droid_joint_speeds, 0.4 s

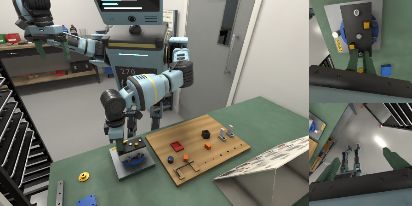R joints 138 47 -84 98 118 -115 58, 410 -257 410, 0 0 -100, 0 -100 0, 110. L joints 109 11 -99 61 -83 84 -22, 584 70 115, -1 0 -100, 95 31 -1, 14. Torso joints 481. Base. Camera 1008 296 603, -83 -16 -53, -19 98 0

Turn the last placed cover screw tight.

[-0.01, 0.00, 0.00, 0.00, 0.00, 0.00, 0.00, 0.00, 0.04, -0.01, -0.10, 0.00, 0.08, -0.06, 2.08, 0.88, 0.001, 0.000, 0.000, 0.000]
